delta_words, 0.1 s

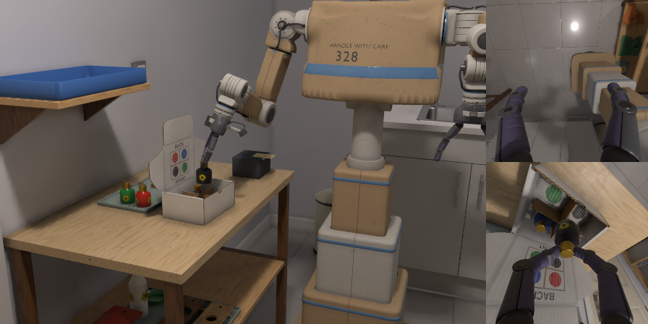R -115 414 1472, -38 92 -12, 11 -8 -99, 16, tips 0 -17 145, 0 16 146. L 588 357 1300, 0 100 0, -93 0 37, 126, tips 0 75 146, 0 -74 147. Base. Camera 574, 0 27 96, 100 0 0

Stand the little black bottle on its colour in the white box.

R down 19 near 36 tipaway 3 cw 2 tipright 1 close 15t500515493i500478489 L near 1 B500500500
